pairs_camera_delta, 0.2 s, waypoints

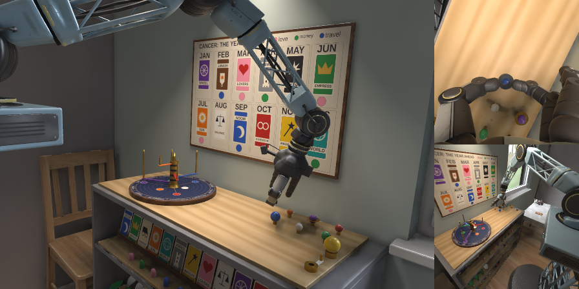R 175 175 1010, -35 88 31, 39 -17 90, 22, tips 0 -25 158, 30 110 168, 0 20 160, -30 110 168. Camera 1301, 5 -99 -16

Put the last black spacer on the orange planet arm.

position x=-44 y=-23 z=+34 rotation rx=-0.4 ry=+8.0 rz=+1.3 grip=-15 thumb thumb_x=+0 thumb_y=+3 thumb_z=-1 index index_x=+0 index_y=-3 index_z=+2 middle middle_x=+0 middle_y=-6 middle_z=-2 ring ring_x=+0 ring_y=-3 ring_z=+3
